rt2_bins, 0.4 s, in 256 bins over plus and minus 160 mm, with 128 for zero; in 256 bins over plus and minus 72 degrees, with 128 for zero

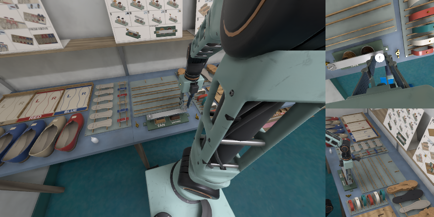R 355 -104 101, -1 0 -100, 1 -100 0, 31. Base. Camera -5 116 553, 62 -16 -77, -25 -97 0

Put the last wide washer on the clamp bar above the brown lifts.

0 129 128 125 128 128 128 216 128 128 128
